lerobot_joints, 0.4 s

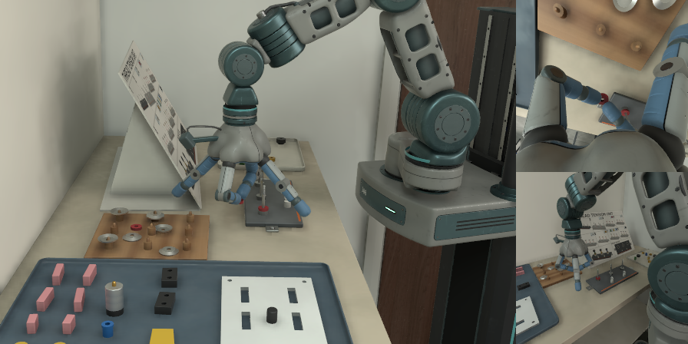R joints -65 75 20 107 -2 54 123, 496 94 53, -1 2 -100, -66 -75 -1, 10, tips 0 -15 128, 123 0 139, 0 14 128, -124 0 138. Torso joints 548. Base. Camera 872 1170 504, -34 -89 -32, -94 34 4
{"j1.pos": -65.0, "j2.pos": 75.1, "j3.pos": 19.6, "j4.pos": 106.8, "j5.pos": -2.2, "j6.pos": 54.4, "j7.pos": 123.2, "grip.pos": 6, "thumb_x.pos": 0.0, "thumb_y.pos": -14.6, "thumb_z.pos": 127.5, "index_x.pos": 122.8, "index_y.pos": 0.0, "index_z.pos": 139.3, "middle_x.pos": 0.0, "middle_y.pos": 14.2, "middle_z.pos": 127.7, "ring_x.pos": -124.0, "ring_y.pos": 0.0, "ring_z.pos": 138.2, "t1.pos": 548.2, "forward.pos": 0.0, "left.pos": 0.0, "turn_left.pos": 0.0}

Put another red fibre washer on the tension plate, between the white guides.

{"j1.pos": -67.4, "j2.pos": 83.0, "j3.pos": 9.6, "j4.pos": 117.7, "j5.pos": -1.0, "j6.pos": 53.7, "j7.pos": 117.2, "grip.pos": 0, "thumb_x.pos": 0.0, "thumb_y.pos": -13.0, "thumb_z.pos": 125.9, "index_x.pos": 122.9, "index_y.pos": 0.0, "index_z.pos": 139.8, "middle_x.pos": 0.0, "middle_y.pos": 10.6, "middle_z.pos": 125.0, "ring_x.pos": -123.9, "ring_y.pos": 0.0, "ring_z.pos": 138.2, "t1.pos": 548.2, "forward.pos": 0.1, "left.pos": 0.0, "turn_left.pos": 0.0}
